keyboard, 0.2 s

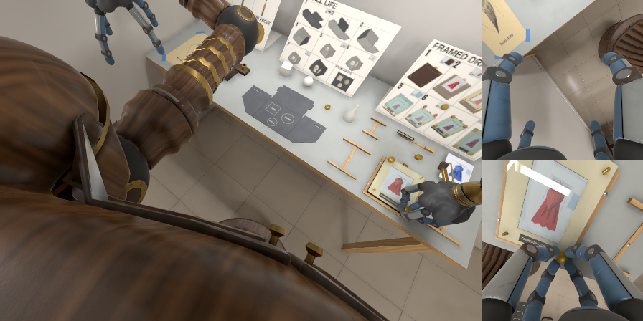R 590 696 140, 0 100 0, 50 0 -87, 22, tips 0 -22 179, 20 1 179, -1 20 179, -22 0 180. L -359 415 644, 0 100 0, 89 0 -45, 195, tips 0 110 179, 110 0 179, 0 -110 179, -110 0 179. Base. Camera 733, 0 90 43, 100 0 0

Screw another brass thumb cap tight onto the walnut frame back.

R> q18 z5 thumb 0 -3 0 index 4 0 0 middle -1 3 0 ring -5 1 0
